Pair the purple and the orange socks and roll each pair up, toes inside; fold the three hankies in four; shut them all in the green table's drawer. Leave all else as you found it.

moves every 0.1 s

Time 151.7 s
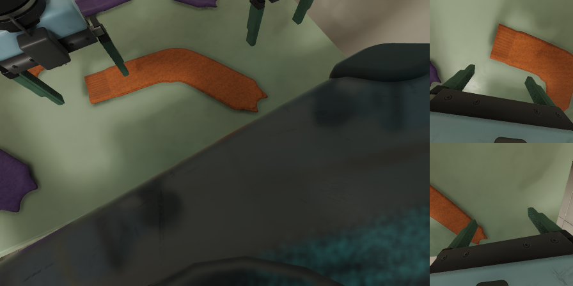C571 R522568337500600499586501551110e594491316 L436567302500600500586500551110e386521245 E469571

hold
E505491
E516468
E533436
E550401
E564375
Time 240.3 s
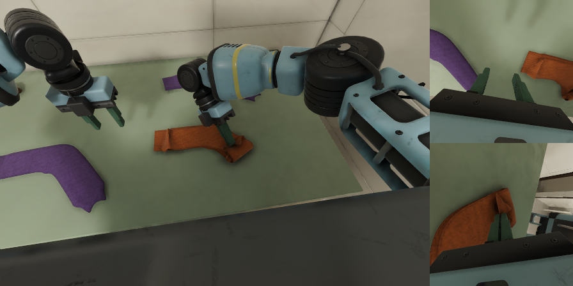C558 R505615321545574450549433444002e542547311 L423592322500600500599500515050e369537267 E492558

R500500500
hold
hold
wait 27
R498504502
R497507504
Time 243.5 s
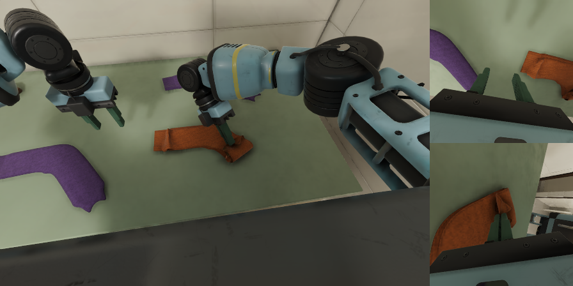C558 R505615322544574450549433444002e542547311 L423592322500600500599500515050e369537267 E492558

R498505503
hold
R500500500
Re499497500
hold
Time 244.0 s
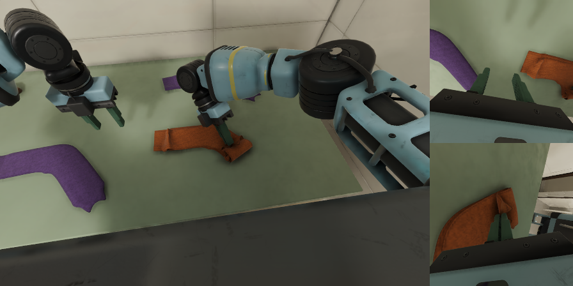C558 R504616322545574450549433444002e540548311 L423592322500600500599500515050e369537267 E492558

hold
R500500500500500501500
R500500499500500501510
R502500498500500500507
R502499498500500500512
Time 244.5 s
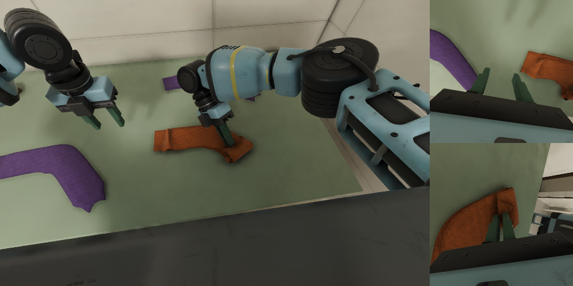C558 R504616322544575450549433444008e541547311 L423592322500600500599500515050e369537267 E492558

R502497499
R499494501
R496490504
R493487507
R492485508e486487498
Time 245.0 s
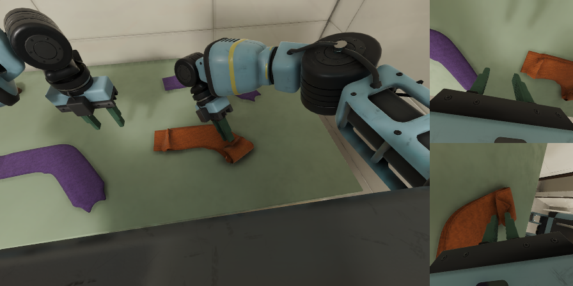C558 R503612324544575450549433444016e540545311 L423592322500600500599500515050e369537267 E492558

R494485507502500501505e492482499
R497488504507500505500e510479503
R501492500510500509504e528478505
R503494498511500510500
R504493496511500510505
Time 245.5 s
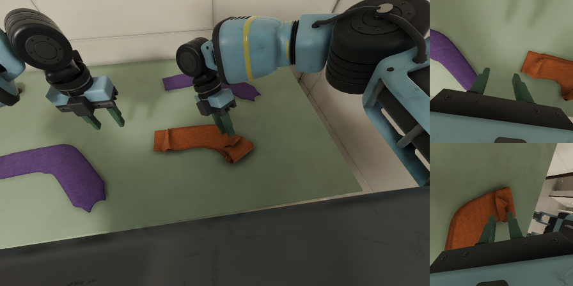C558 R502606324534586462557449435030e547535312 L423592322500600500599500515050e369537267 E492558

R505494494511500510500
R506494493511500511505
R506496493511500510500
R506497493511500510505
R506498494511500510500
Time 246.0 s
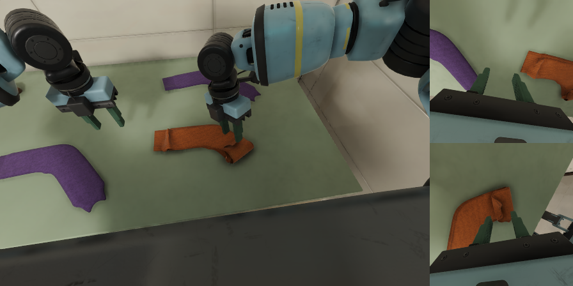C558 R505604321516597481564475427040e565527312 L423592322500600500599500515050e369537267 E492558

R506499494511500510500
R505500494512500511500e529490493
R505501495512500512505
R505501495513500512500
R505501495513500511500
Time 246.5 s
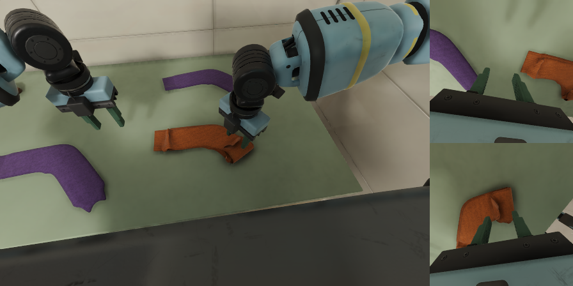C558 R508604318496600505566506425045e581523308 L423592322500600500599500515050e369537267 E492558

R505500495513500511500
R505500495513500512505
R505500494513500512500
R506501494513500512500
R505501494513500512500
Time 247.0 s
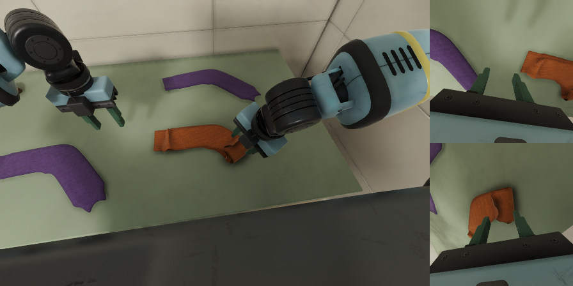C558 R510604315477594526562535429050e596526302 L423592322500600500599500515050e369537267 E492558

R505501493513500512505e526521487
R506500493513500511500e530531484
R505500495511500509500e525530485
R503500498506500505500
hold
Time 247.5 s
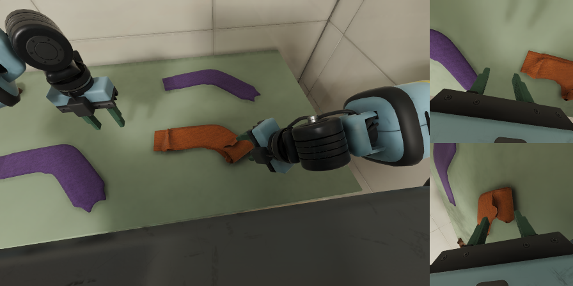C558 R513604312462582543554558438055e608539296 L423592322500600500599500515050e369538267 E492558

hold
hold
R500507502495500496500e492501505
R499513504490500491500e487504510
R498516504488500489500
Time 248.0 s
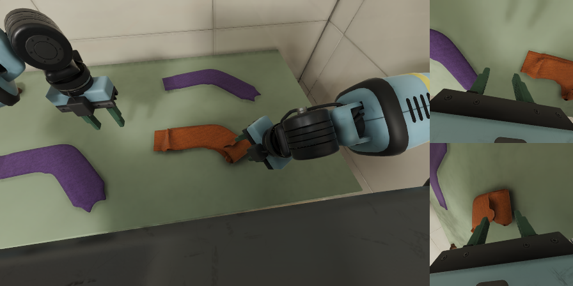C558 R513608313469588535558547434055e605539298 L423592322500600500599500515050e369538267 E492558

R498515503489500490500
R499514502493500494500
R498513503
R498513502
R498512502
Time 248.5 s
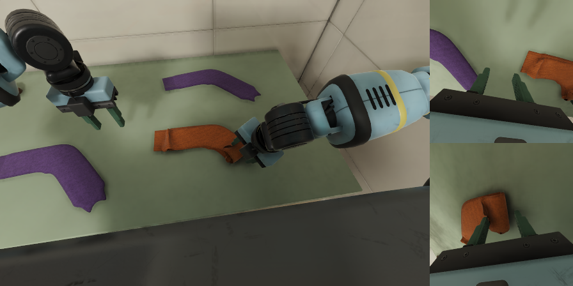C558 R512615314475593528561537430055e599541301 L423592322500600500599500515050e369537267 E492558

R499507501
hold
R500500500
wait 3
R500501500
hold
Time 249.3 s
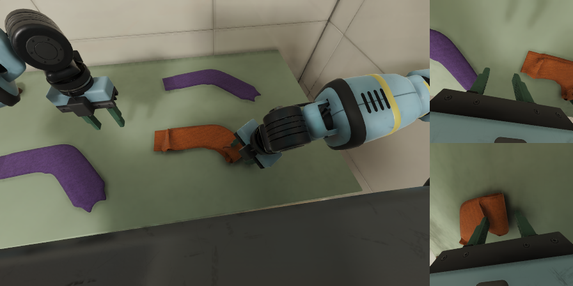C558 R512617314475593528561537430055e599542302 L423592322500600500599500515050e369537267 E492558

R500501501500500500491
hold
R500501500
hold
R500501500500500500490
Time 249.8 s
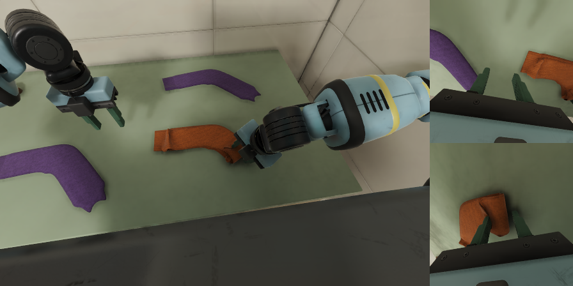C558 R512617314475593528561537430046e599543302 L423592322500600500599500515050e369537267 E492558

R500501500
R500502499500500500491
R501502499
R501503499500500500490
R501503499
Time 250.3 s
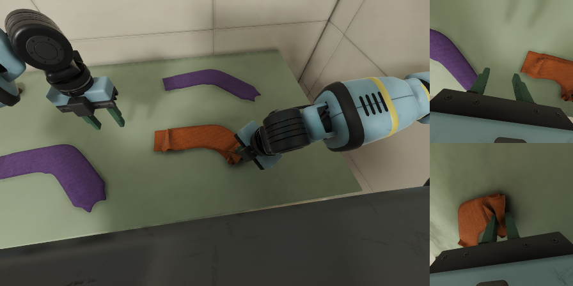C558 R512618314475593528561537430018e599543302 L423592322500600500599500515050e369537267 E492558

R501504499500500500491
R501503499
R501503498500500500495
R501503498500500500495
hold
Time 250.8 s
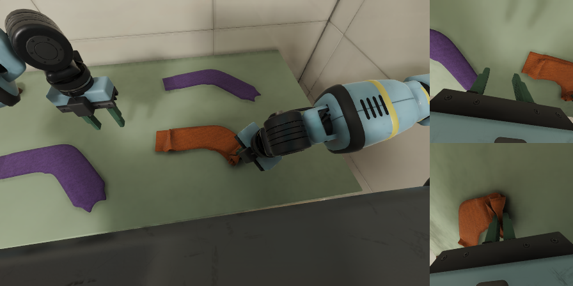C558 R512619314474592529561539431008e599544301 L423592322500600500599500515050e369537267 E492558

R502503499499500499500
hold
R501502499
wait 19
R502500499494500495500
R502497499489500491500
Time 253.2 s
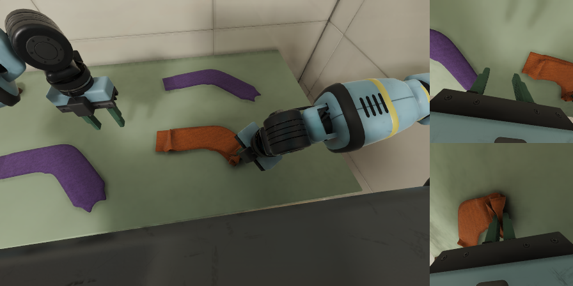C558 R512619314475593528561537430008e598543302 L423592322500600500599500515050e369538267 E492558

R501495500488500489500
R500495500488500489500
R499494500488500488500
R499494501488500489500
R498494502488500490500
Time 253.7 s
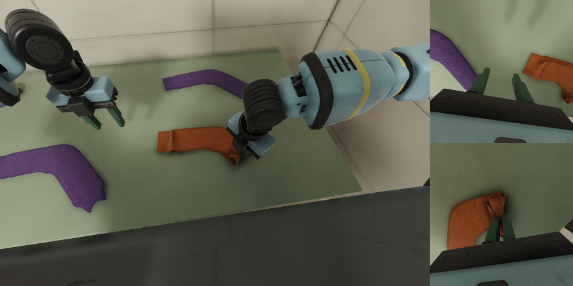C558 R512615314496600504566506425008e588538307 L423592322500600500599500515050e369537267 E492558

R498495502489500490500
R497495502489500490500e476494508
R497495503489500490500
R497495504489500490500
R496495504490500491500
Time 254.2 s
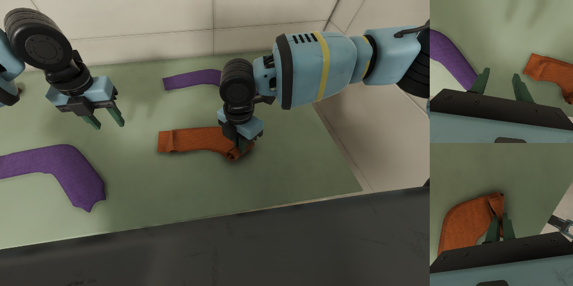C558 R511612315514598484564479427008e575536311 L423592322500600500599500515050e369537267 E492558

R496496505490500491500
R495497505490500490500
R495498506490499490500
R494500506490498491500
R494501507491498492500
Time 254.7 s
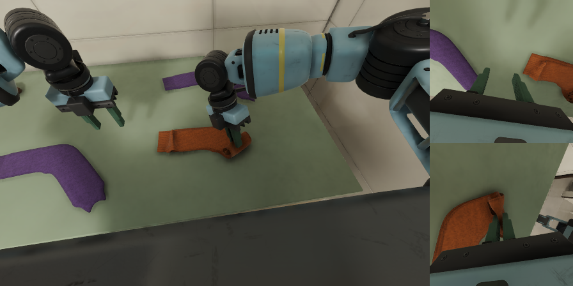C558 R508611318530589467560455434008e561538313 L423592322500600500599500515050e369537267 E492558

R493502508491498491500
R493502508491498491500
R493503507491498491500
R494504507492498493500e467510496
R494506506493497494500e468507494
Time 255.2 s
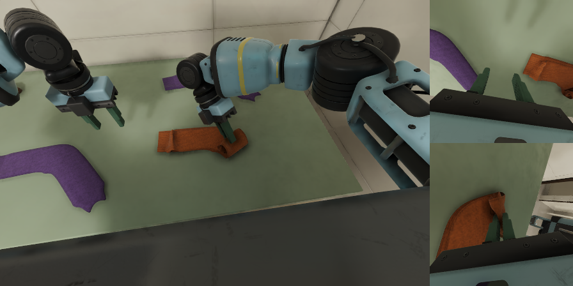C558 R505613322544577454554436445008e544544312 L423592322500600500599500515050e369537267 E492558

R494507506494497494500e468509492
R495508505495498494500e470511491
R497505503
R499502502499499499500
hold
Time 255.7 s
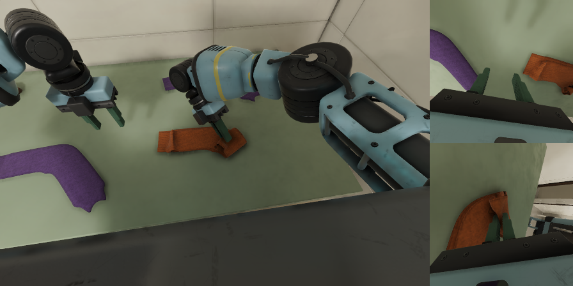C558 R503615325551570450551429451008e532548309 L423592322500600500599500515050e369537267 E492558

hold
hold
R500500500
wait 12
R502499498500500500505
R503499497500500500514
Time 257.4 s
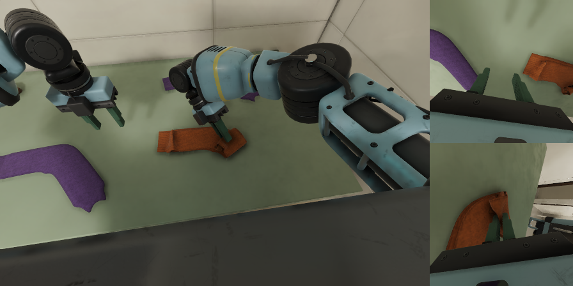C558 R503615324551570451551429452013e532548309 L423592322500600500599500515050e369537267 E492558

R502498498
R500496500
R496491504
R493488507
R490485508
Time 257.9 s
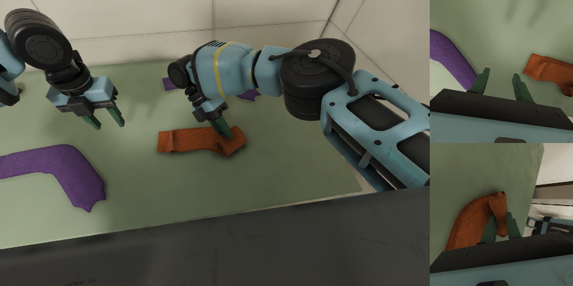C558 R502612325551570451551429452022e531546309 L423592322500600500599500515050e369537267 E492558

R491484508501500501504
R495487505505499505500e506482504
R501491501509498509507e526473510
R505492497510498511500
R506493495511498512503
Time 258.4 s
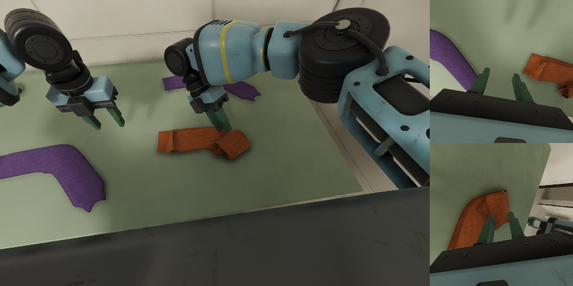C558 R500605327544580460559440446030e538536311 L423592322500600500599500515050e369537267 E492558

R507493494511498513500
R508494492511498513504
R508494491511499513500
R508495491511499513503
R507497493510498512500
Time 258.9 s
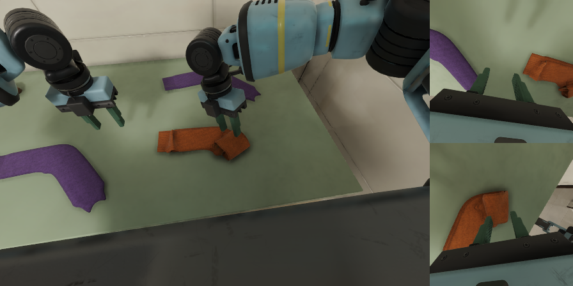C558 R504602324526594478571466438040e561526312 L423592322500600500599500515050e369537267 E492558

R505499494510498512503e531488495
R503500495510498512500e529490495
R503501496509498512500
R503501497509498512500
R502501497509498512505
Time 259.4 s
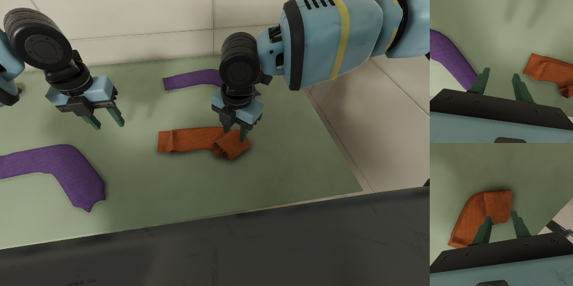C558 R506602321504600496578494437043e577523309 L423592322500600500599500515050e369537267 E492558

R501501497509498511500
R501501497508499511500
R501501497508499512500
R501502497509498512505
R501503497509498512500
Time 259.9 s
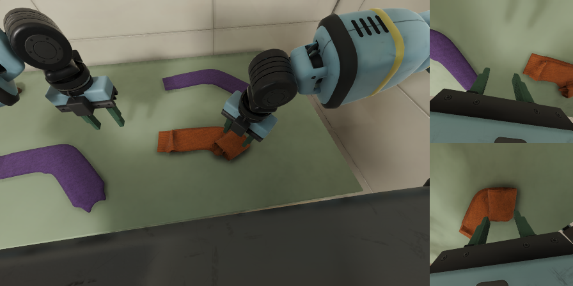C558 R507602319481597514577524441053e590525305 L423592322500600500599500515050e369537267 E492558

R500503498509499512500
R500504499509499512500
R500504499508498511500
R500502499505499507500e510505494
R500501499502500502503
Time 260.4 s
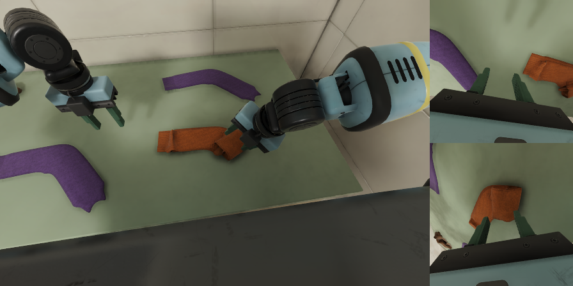C558 R507604318462589527572546448053e600531300 L423592322500600500599500515050e369537267 E492558

hold
R500500500500500500500
R500500500
hold
hold
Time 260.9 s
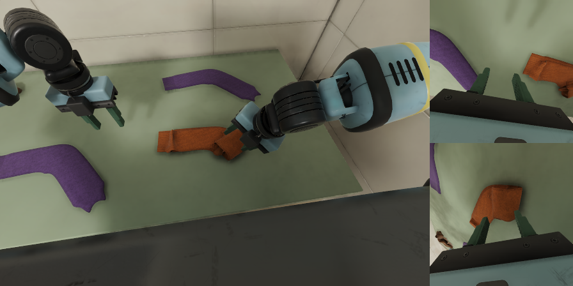C558 R507604318462588528572547448056e600531300 L423592322500600500599500515050e369537267 E492558

hold
R498503505499505499504
R495505509497511497509
R494507510496514497500
R495508509497514497505
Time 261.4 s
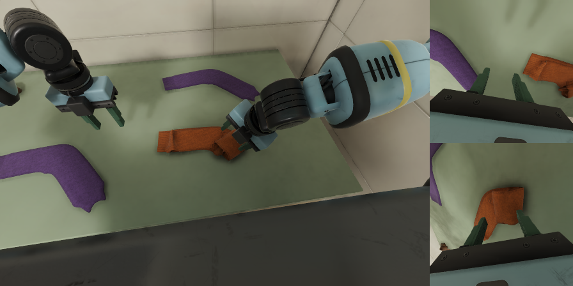C558 R505606321468590529566543438065e595532303 L423592322500600500599500515050e369537267 E492558

R497509507497514497500
R498509506497513497500
R498510505498508498500
R497511504500503499500
R498512503e493503503
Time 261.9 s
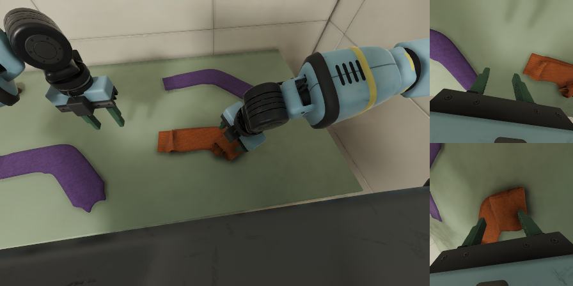C558 R503612324478593530555537425070e588535307 L423592322500600500599500515050e369537267 E492558

R498512502e496504502
R499508501
hold
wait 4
R500501500
hold
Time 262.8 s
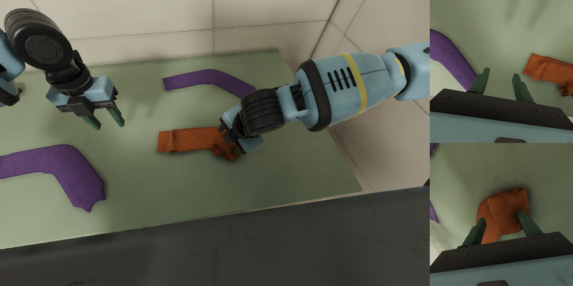C558 R503615324478593530555537426069e587536307 L423592322500600500599500515050e369537267 E492558

R500502501500500500489
R500501500
R501501499500500500477
R502502498
R503503497500500500490
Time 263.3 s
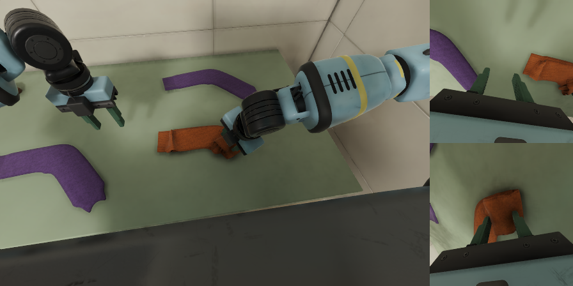C558 R503615324478593530555537425046e588537307 L423592322500600500599500515050e369537267 E492558

R503503496
R503504496500500500490
R503504496500500500490
R503504496500500500490
R503504496500500500490
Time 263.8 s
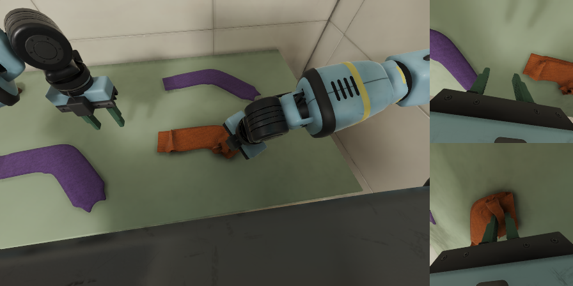C558 R505617322478593530555537426017e589538307 L423592322500600500599500515050e369537267 E492558

R503504496500500500492
R502503497500500500492
R502503498499500500495
R501502498499500500495
R501502499
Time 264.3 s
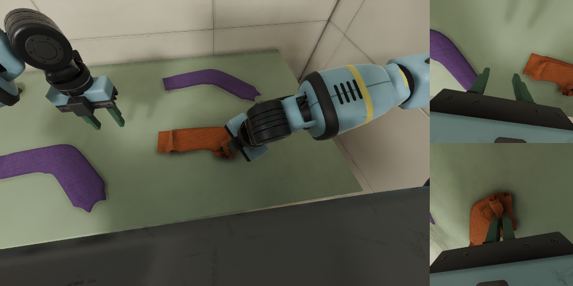C558 R506618321477593530555538425007e590539306 L423592322500600500599500515050e369537267 E492558

hold
hold
hold
R501498499495500495500
R502495497489500491500
R502494497487500490500
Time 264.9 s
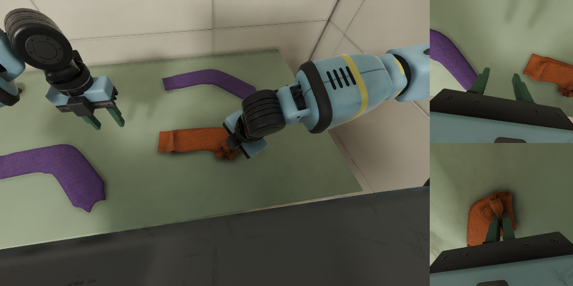C558 R506617320485597521557526422007e588537307 L423592322500600500599500515050e369537267 E492558

R502493497487500490500
R502492497487500490500
R502492497487500490500
R502492497487500490500e482493505
R502492497487500490500e481494505
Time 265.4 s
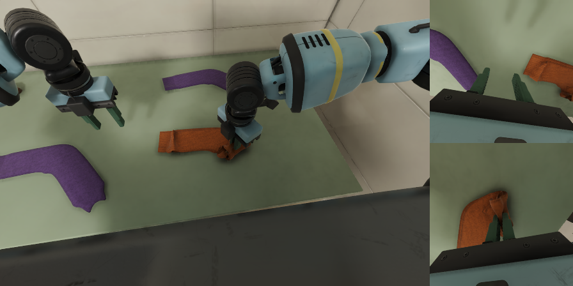C558 R507612318502600497559497420007e579532310 L423592322500600500599500515050e369537267 E492558

R502493497487501490500e483495504
R502492497487501490500e482499504
R502492497487500490500
R503495496487500490500
R502494497487500490500
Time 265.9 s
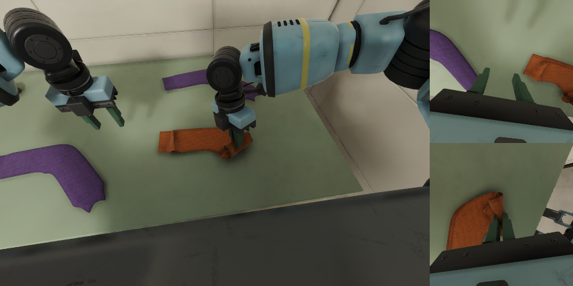C558 R509608317520594474556467424007e569532312 L423592322500600500599500515050e369537267 E492558

R502496498487500491500
R501497498488499491500
R500498499489498491500
R499498500490498491500
R499498501490498492500
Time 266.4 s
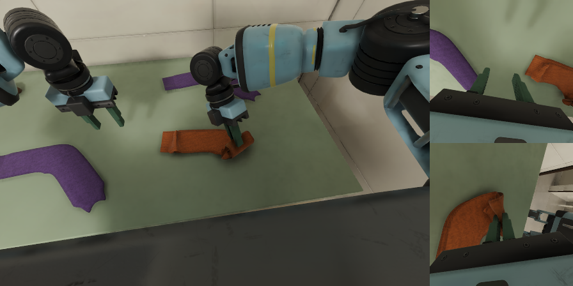C558 R509607316534584457551446433007e558536313 L423592322500600500599500515050e369537267 E492558

R499498502490498492500
R499499502490498492500e473505499
R499499501493498495500
R499499501498499498500
hold
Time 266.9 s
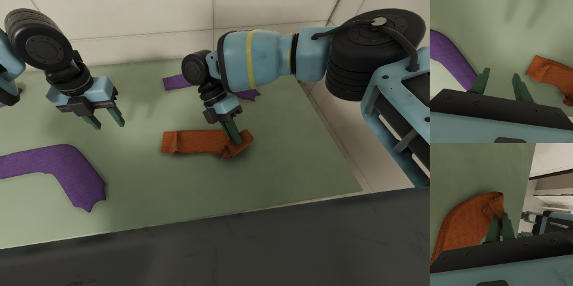C558 R508607317543574448547432443007e549539313 L423592322500600500599500515050e369537267 E492558

hold
hold
hold
R500504501499500499500
R500509501
R499511502498499499500
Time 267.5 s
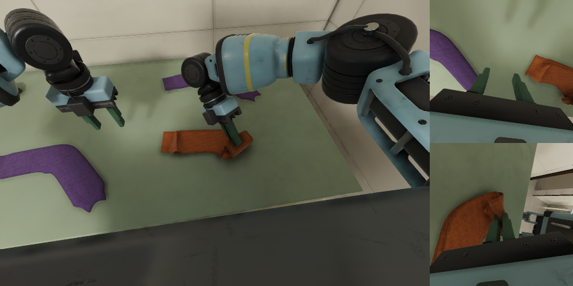C558 R508609317544573448546432443007e548540313 L423592322500600500599500515050e369537267 E492558

R498509503498498499500
R497506504498498499500
R496505506499498499500
R495505508499498499500
R494505508499497499500
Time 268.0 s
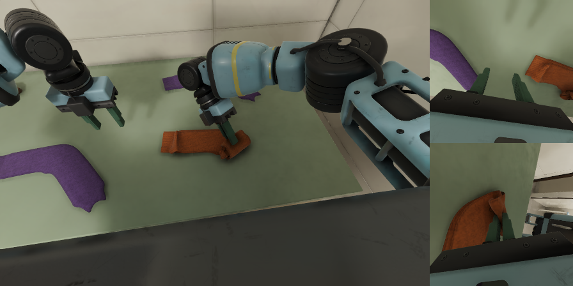C558 R506613321547571447547429447007e542544312 L423592322500600500599500515050e369537267 E492558

R493504508500497499500
R493504508500496500500
R494504508500495500500
R494504508500495500500
R496502505
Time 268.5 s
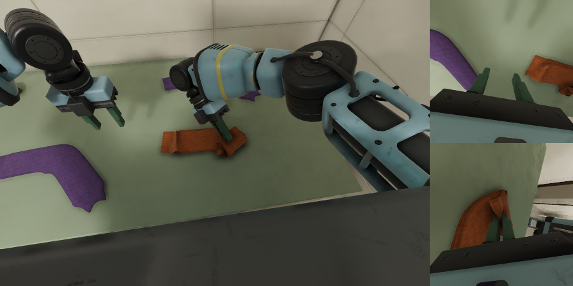C558 R503615325551571451551430451007e533547309 L423592322500600500599500515050e369537267 E492558

hold
hold
R501500500500500500505
R501499499500500500504
R502499497500500500510
